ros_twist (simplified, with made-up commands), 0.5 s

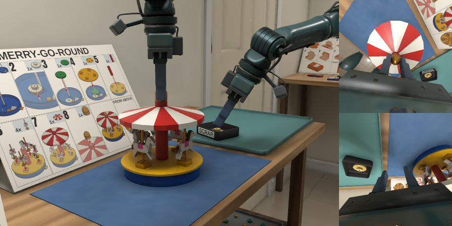R 459 -149 85, 47 17 -87, -34 94 0, 44. L 503 32 173, 0 0 -100, 60 -80 0, 25. Base. Camera 56 610 293, 58 -79 -22, -81 -59 -1

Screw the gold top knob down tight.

right_twist: {linear: {x: 0.000, y: 0.000, z: 0.000}, angular: {x: 0.00, y: 0.00, z: 0.00}}
right_gripper: {position: 0.044}
left_twist: {linear: {x: 0.001, y: -0.002, z: -0.001}, angular: {x: 0.01, y: -0.01, z: -2.07}}
left_gripper: {position: 0.000}
cmd_vel: {linear: {x: 0.000, y: 0.000}, angular: {z: 0.000}}
